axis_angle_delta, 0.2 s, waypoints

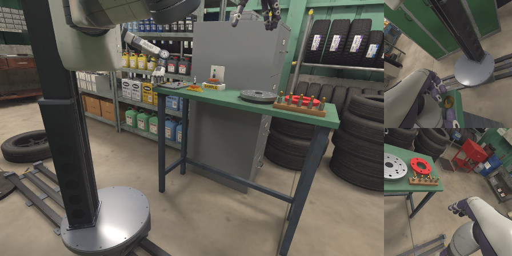R 556 -286 1209, 0 0 -100, 100 0 0, 96, tips 15 -12 123, 21 106 124, 4 106 125, -13 107 122, -28 104 102. L 298 428 875, 0 0 -100, 43 90 0, 19, tips 17 -23 106, 17 -70 107, 6 -44 74, -10 -40 66, -21 -40 59. Base. Camera 228 -903 1129, 23 90 -38, 97 -22 5

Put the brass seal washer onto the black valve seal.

right position: 0.0 0.0 0.0
left position: 0.0 0.1 -0.1; rotation: -0.59 0.81 0.00 0.9; gripper: 1.3; thumb: 0.0 -0.5 0.0; index: 0.0 0.4 0.1; middle: 0.0 0.0 0.0; ring: 0.0 0.0 0.0; little: 0.0 0.0 0.0
base: 0.0 0.0 0.0
